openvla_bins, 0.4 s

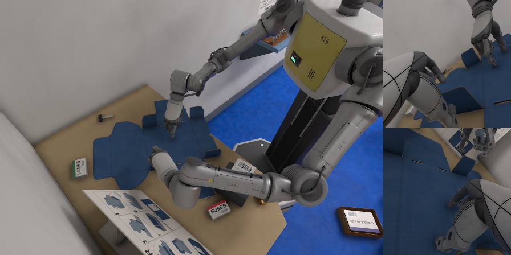R -74 10 1024, -4 64 77, -31 72 -61, 41, tips 13 14 134, 16 96 135, 7 47 79, -11 44 70. L -123 135 842, -34 23 91, 49 87 -4, 30, tips 14 -18 122, 16 -82 124, 7 -47 80, -11 -44 71. Base. Camera 814, 4 -64 -77

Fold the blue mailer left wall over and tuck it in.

128 128 128 128 128 128 122 128 128 128 128 128 128 128 128 128 128 128 128 180 170 102 110 138 119 73 128 128 128 128 128 128 128 128 128 128 128 128 128 128 128
